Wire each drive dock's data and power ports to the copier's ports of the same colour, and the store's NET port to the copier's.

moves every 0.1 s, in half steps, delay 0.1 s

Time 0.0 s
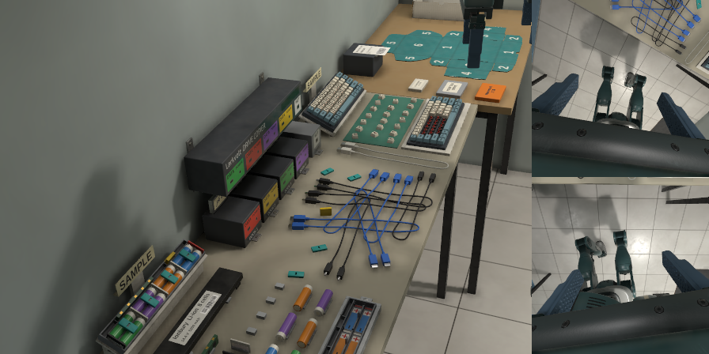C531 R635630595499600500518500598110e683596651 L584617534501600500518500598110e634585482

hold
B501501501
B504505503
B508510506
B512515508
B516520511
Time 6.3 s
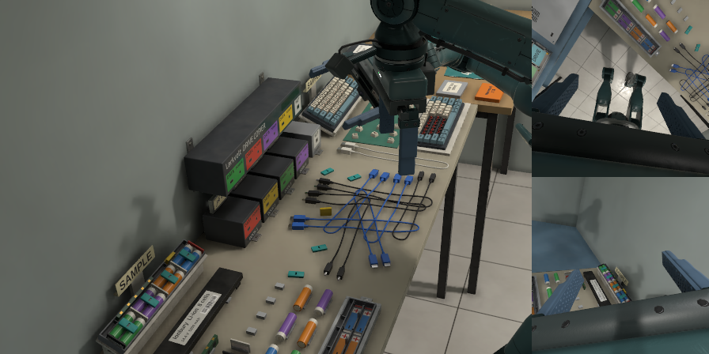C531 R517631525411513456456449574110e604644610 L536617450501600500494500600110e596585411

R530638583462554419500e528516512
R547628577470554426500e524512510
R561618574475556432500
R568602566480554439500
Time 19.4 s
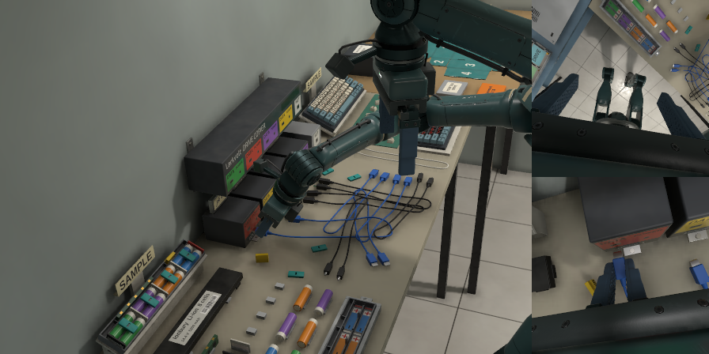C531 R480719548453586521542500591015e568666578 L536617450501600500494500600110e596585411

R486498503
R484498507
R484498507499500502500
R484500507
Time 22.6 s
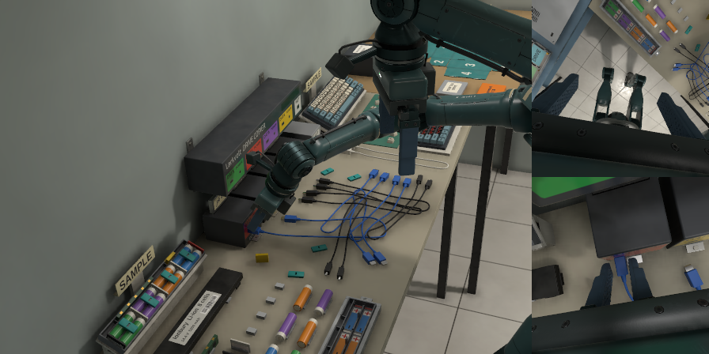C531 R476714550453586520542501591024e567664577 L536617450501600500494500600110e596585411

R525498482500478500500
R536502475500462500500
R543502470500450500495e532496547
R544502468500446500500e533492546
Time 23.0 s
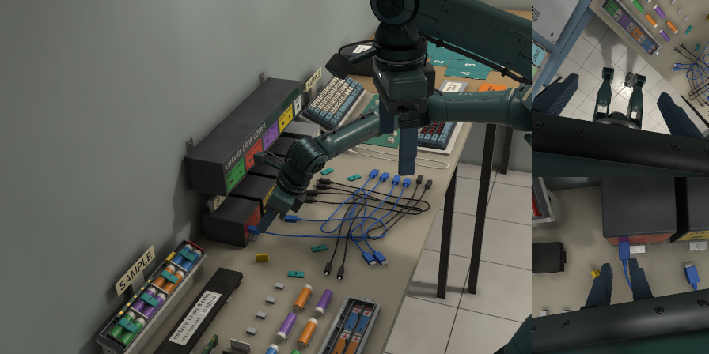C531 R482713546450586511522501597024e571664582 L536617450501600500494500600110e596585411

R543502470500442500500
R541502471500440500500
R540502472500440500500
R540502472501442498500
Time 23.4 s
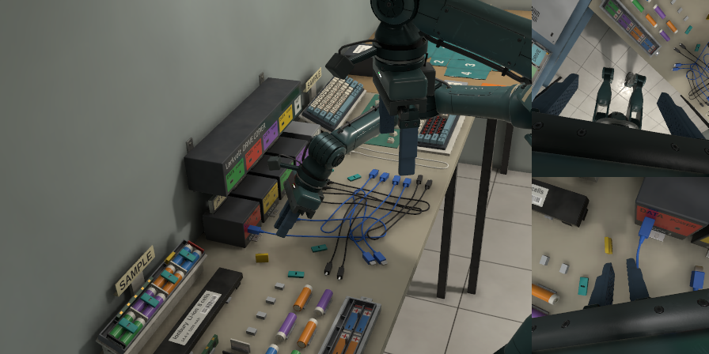C531 R491714539449585490480500598019e578663591 L536617450501600500494500600110e596585411

R540500472501442498500
R540502472500442500500
R541504473500440500500
R544506473500440500500
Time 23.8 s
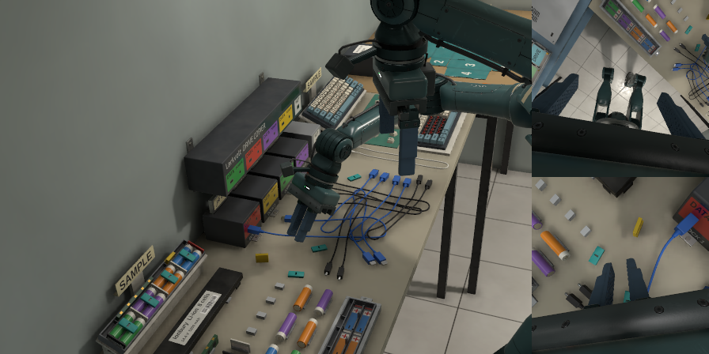C531 R499714533458586470442500581019e582663595 L536617450501600500494500600110e596585411

R547508472500440500500
R551510470501444498500
R552512468501450498500e502500501
R545510471500466500500
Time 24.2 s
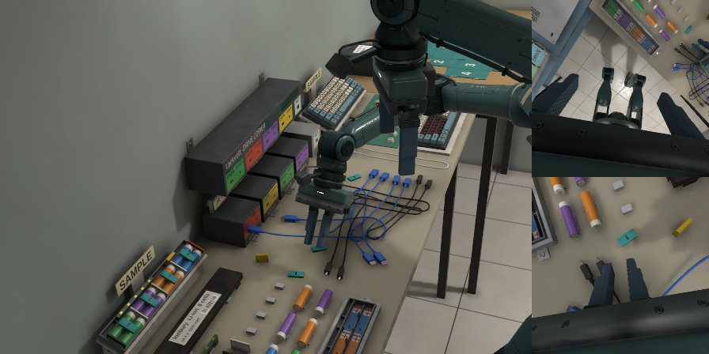C531 R509716527474586456414500551019e584664596 L536617450501600500494500600110e596585411

R536508479500482500500
R521506489500492500500
hold
hold
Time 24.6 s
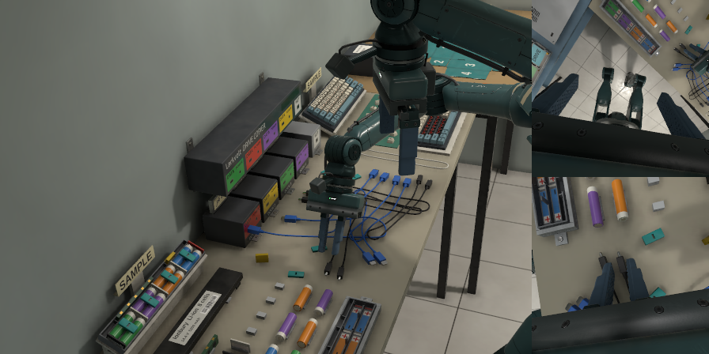C531 R515717523479586453408499539019e585664597 L536617450501600500494500600110e596585411

hold
R498512496500496500500
R497526493500492500500
R498532492501492498500
R497530493500494500500
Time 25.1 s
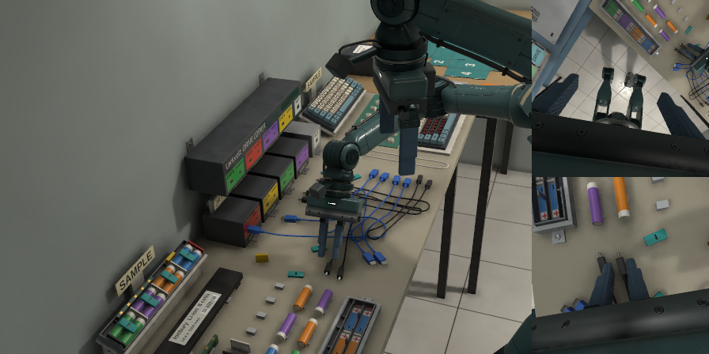C531 R515721523481586453407499536019e584665596 L536617450501600500494500600110e596585411

R498526496500496500500
R500522500
R500514500
hold
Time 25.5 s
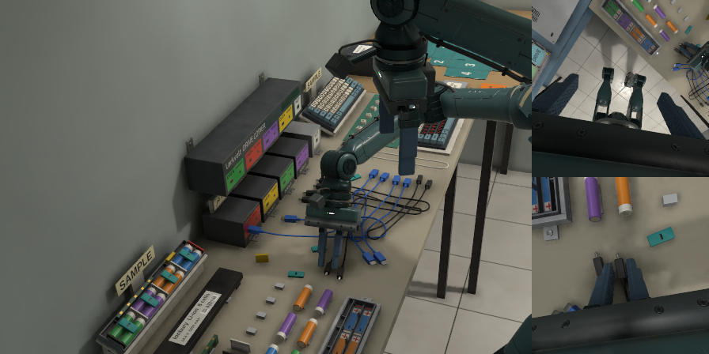C531 R515726522483586452406500534019e583668594 L536617450501600500494500600110e596585411

R500500500
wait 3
R501502503502500501500
R502506504502500501481
hold
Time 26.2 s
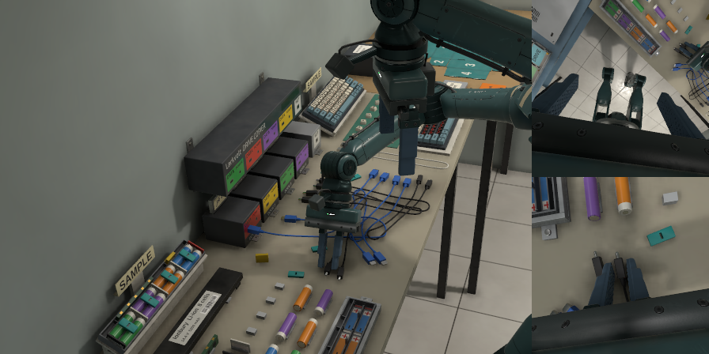C531 R515726522482586453406499534019e583668594 L536617450501600500494500600110e596585411

hold
hold
hold
hold
R500478500500502500500
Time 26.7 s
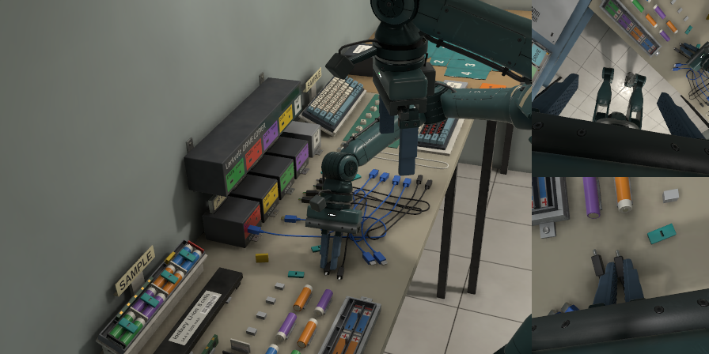C531 R515727522482586453406499534011e584668595 L536617450501600500494500600110e596585411

R500454500500508500500
R495426501500526500500
R490418508500546500500
R476430525499558502500
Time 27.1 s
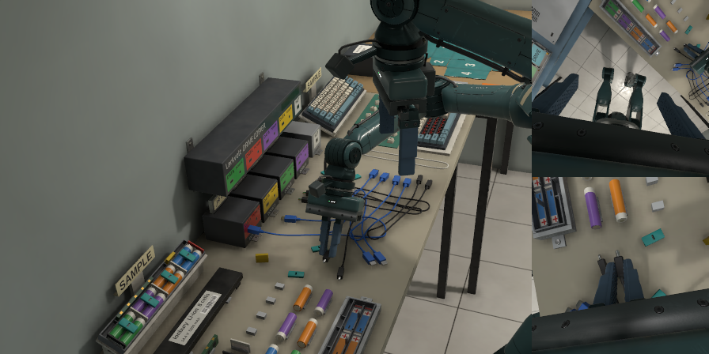C531 R514716523476586456411499546011e584665596 L536617450501600500494500600110e596585411

R464456541499562502500e506474510
R453478551498566499500
R452492553498566499500
R454500554500566500500
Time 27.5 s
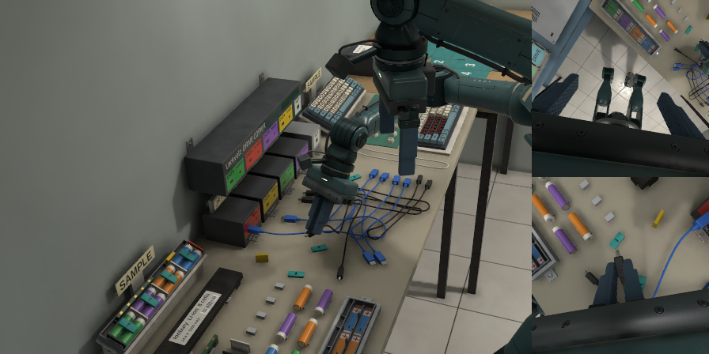C531 R507707532459586470440500580011e586660599 L536617450501600500494500600110e596585411

R455500557499566502500
R455500557499566502500
R455502557500566500500
R454502558500568500500
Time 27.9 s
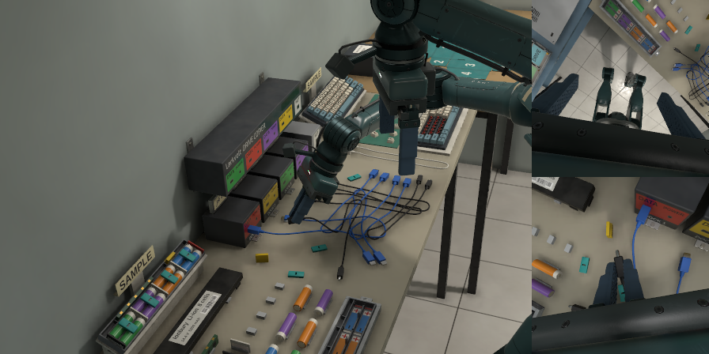C531 R497707544449586491484500599011e584660597 L536617450501600500494500600110e596585411

R454506558500566500500e471496474
R459530550499562502500
R466550538499554502500
R474554524500536500500
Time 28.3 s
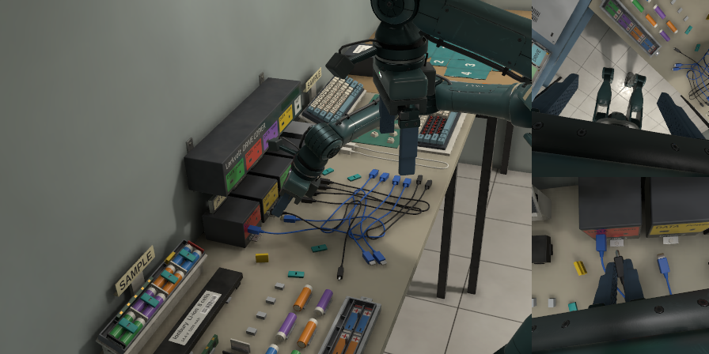C531 R488712555451586515530501595011e578661591 L536617450500600500494500600110e596585411

R477538514502518501500
R487522506
R496506502500500500500
hold
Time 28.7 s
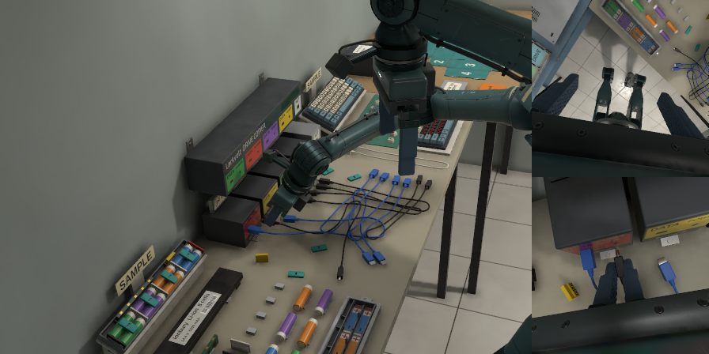C531 R484719558453585521542501591011e574665586 L536617450501600500494500600110e596585411

hold
R492500502
R484500507501500503500
R482500508
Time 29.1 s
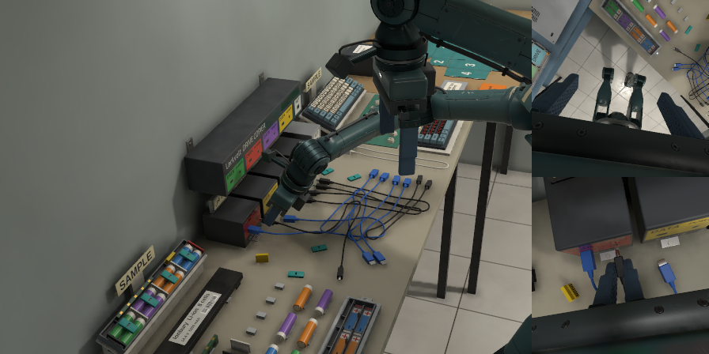C531 R484719558453586521542501591011e574665586 L536617450501600500494500600110e596585411

R483500506
R482500508501500503500
R479500511
R483502509
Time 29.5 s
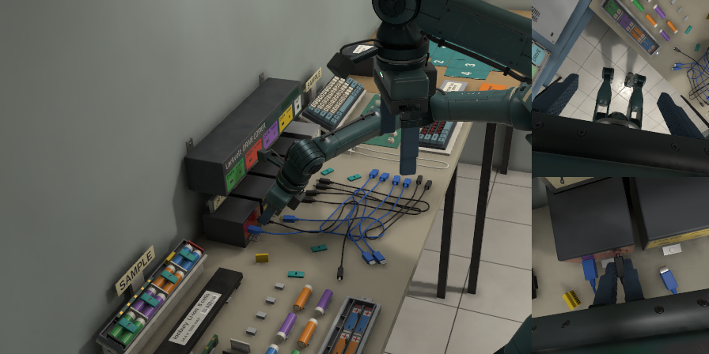C531 R481719559452585521542501591011e573665584 L536617450500600500494500600110e597585411

hold
hold
hold
R483502509503500507500
R477500512
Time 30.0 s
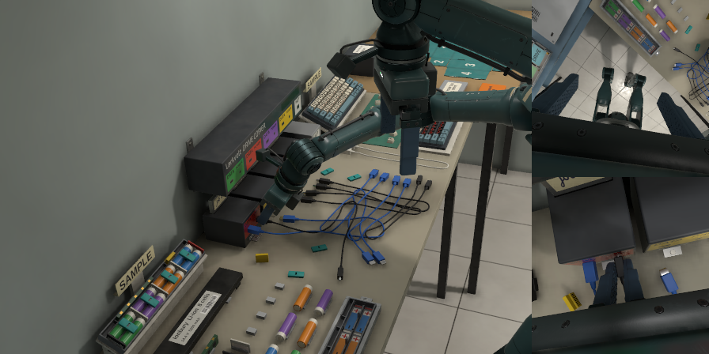C531 R480718560452585521542501591011e573665584 L536617450500600500494500600110e596585411

R478500510
hold
R478500510502500508500
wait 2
R484500507500500507500
R491500504500500504500
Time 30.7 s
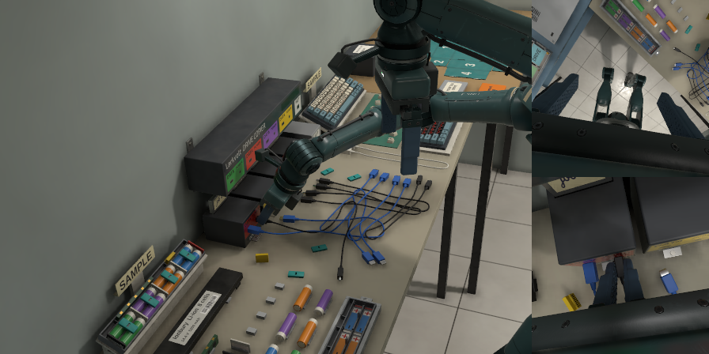C531 R480718560452585522542500591011e572665583 L536617450500600501494500600110e596585411

R496500502
R501500498499500502500
R503500499
hold
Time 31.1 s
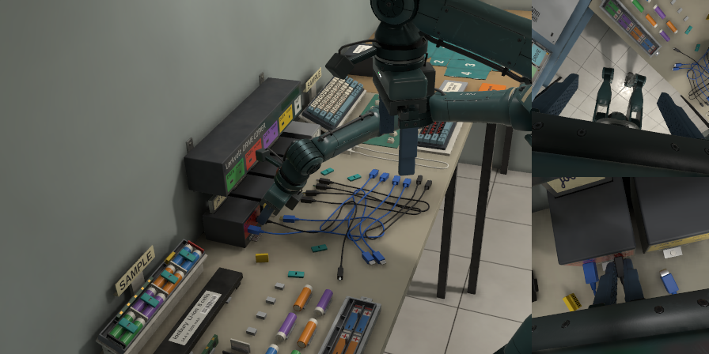C531 R480718560452585521542501591011e573665584 L536617450501600500494500600110e596585411

hold
R501500498501500498510
R503500499501500498509
hold
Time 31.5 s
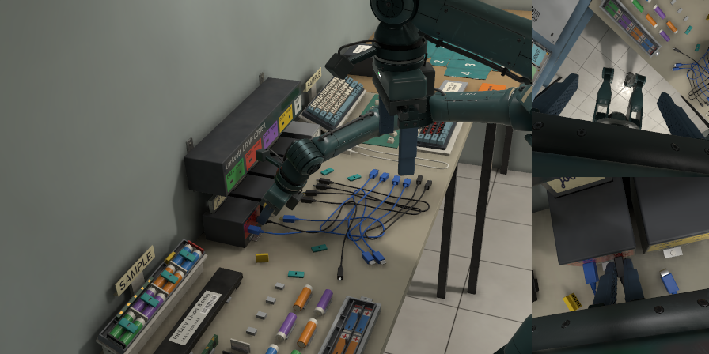C531 R480719560452585521542501591015e573665584 L536617450501600500494500600110e596585411

hold
R500500500
R501490498
R504478498
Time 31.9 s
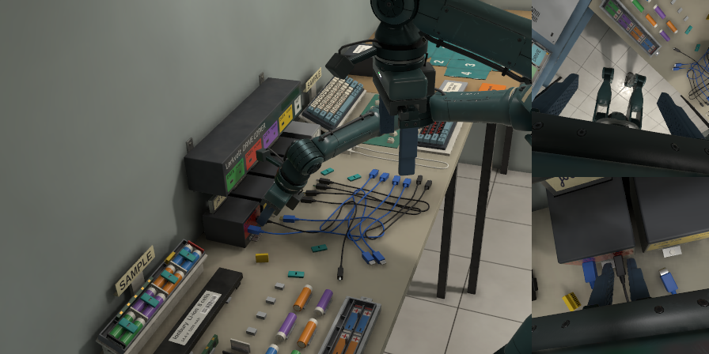C531 R481718560452585521542501591020e573665584 L536617450501600500494500600110e596585411

R503474499
R503478502500498500504
R518488513500494500500
R537496527498488499500
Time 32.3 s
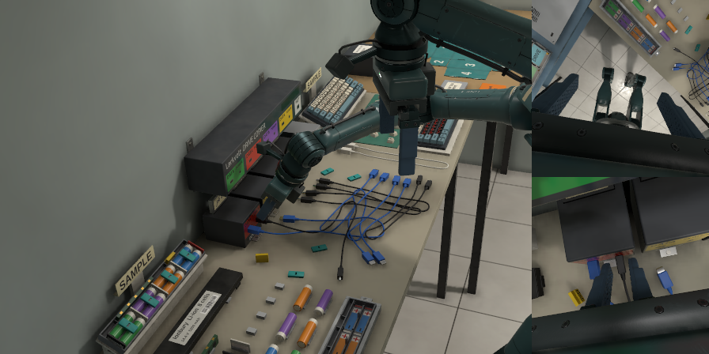C531 R482714560452585521541501591024e573664585 L536617450501600500494500600110e596585411

R559504542499478497500e559488565
R568508550499472497500e572484571
R557518541499478497500
R536526526499486497500
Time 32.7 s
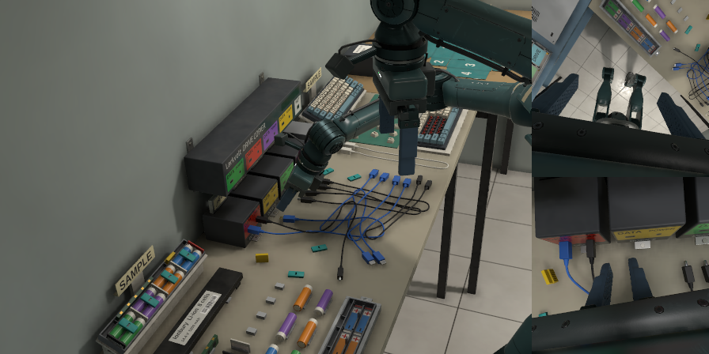C531 R494714569450586513526501597024e585661597 L536617450501600500494500600110e596585411

R516520512
hold
hold
R495518501
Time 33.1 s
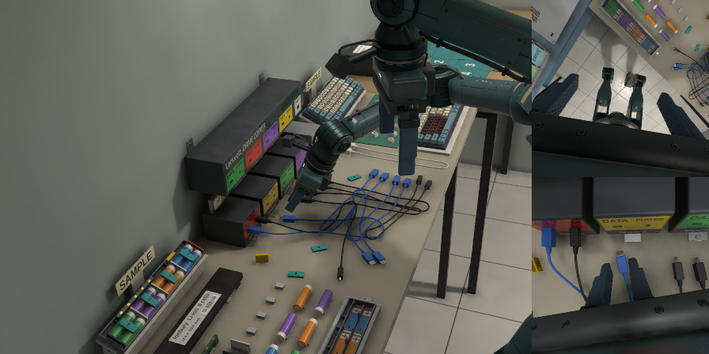C531 R497717571450586511522501598024e590661601 L536617450501600500494500600110e596585411

R489534503
R492538502500498500500
R496530500
R500526500
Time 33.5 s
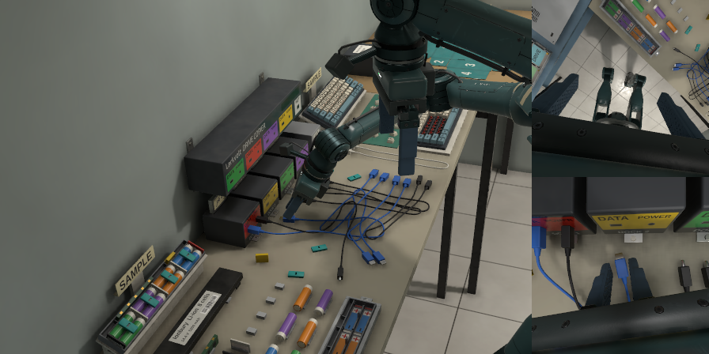C531 R495724571450586510521501598024e589664600 L536617450501600500494500600110e597585411

R500524500
hold
R500504500
hold
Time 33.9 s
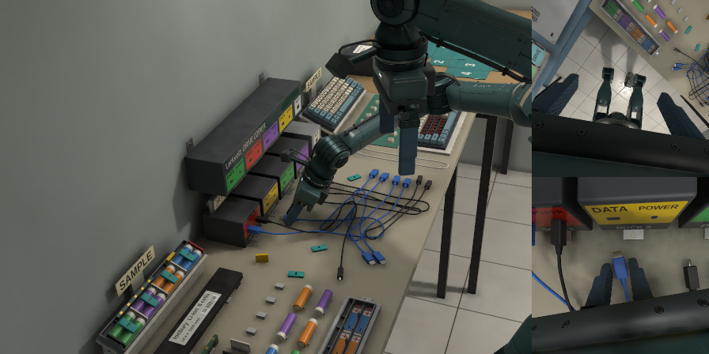C531 R495727571450586510521501598024e588665599 L536617450501600500494500600110e596585411

R500502500500500500476
hold
hold
hold
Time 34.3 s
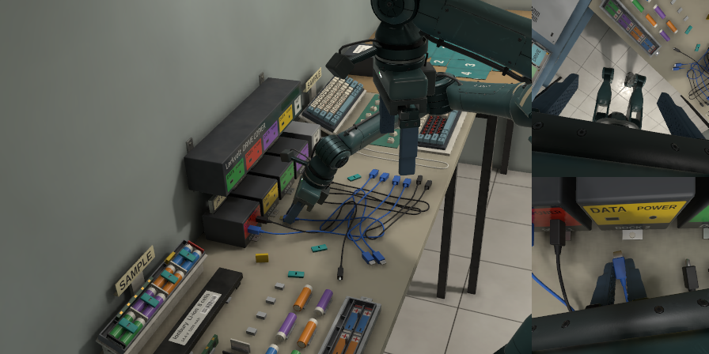C531 R495727571450586511521500598015e589665599 L536617450501600500494500600110e596585411

hold
R498502499
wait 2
R498484499
R500464500500502500500
R497436501500506500500
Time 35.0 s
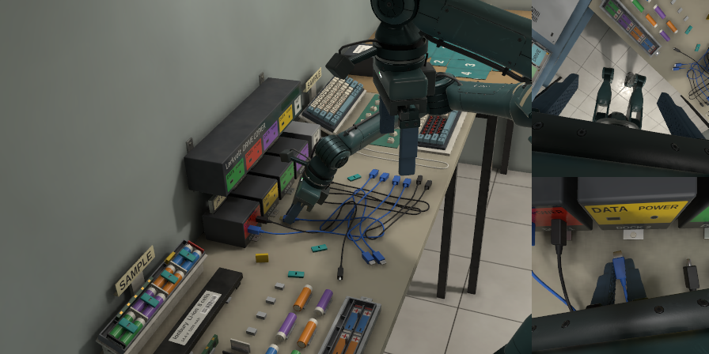C531 R495726571450586510521501598015e588665599 L536617450501600500494500600110e597585411

R495418501500508500500
R487406499500512500500e486468496
R479404499500516500500e477468488
R476404497500518500500e471468483
